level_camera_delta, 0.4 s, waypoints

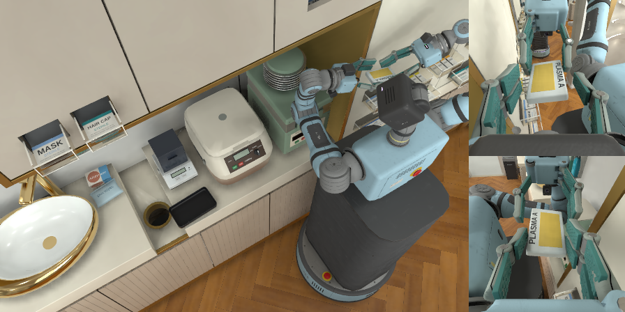R 427 1063 902, -87 43 -23, -28 -4 96, 54. L 377 1064 887, 93 26 27, 27 4 -96, 75. Camera 2390, -6 87 49, 100 7 0

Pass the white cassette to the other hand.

R500500500500500500490 L490496496
